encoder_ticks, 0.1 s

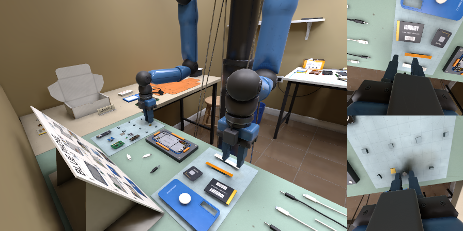R joints 4 -10 107 0 -97 -4, 372 -236 823, 0 0 -100, 0 -100 0, 20. L joints 10 4 106 0 -110 -10, 451 282 903, 0 0 -100, 0 -100 0, 34. Torso joints 747. Base. Camera 834 442 1252, -61 -64 -46, -70 71 -6
2094,1934,3261,2049,950,2004,20,2163,2098,3250,2048,799,1934,34,747,0,0,2048

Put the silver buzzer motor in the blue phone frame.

2094,1933,3261,2049,950,1998,8,2163,2098,3250,2048,799,1934,34,747,0,0,2048
